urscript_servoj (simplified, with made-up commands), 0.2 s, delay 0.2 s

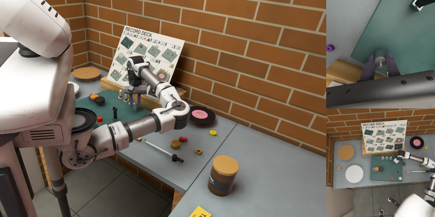R joints -10 95 -78 103 -83 100 -149, 472 437 92, -1 1 -100, -99 12 1, 25. Torso joints 622. Base. Camera 340 -595 719, 23 82 -52, 97 -22 8
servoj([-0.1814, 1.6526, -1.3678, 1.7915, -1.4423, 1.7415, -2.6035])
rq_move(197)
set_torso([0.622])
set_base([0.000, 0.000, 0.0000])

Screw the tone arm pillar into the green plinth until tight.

servoj([-0.1672, 1.7424, -1.4421, 1.7903, -1.3710, 1.6503, -1.7534])
rq_move(211)
set_base([0.000, 0.000, 0.0001])
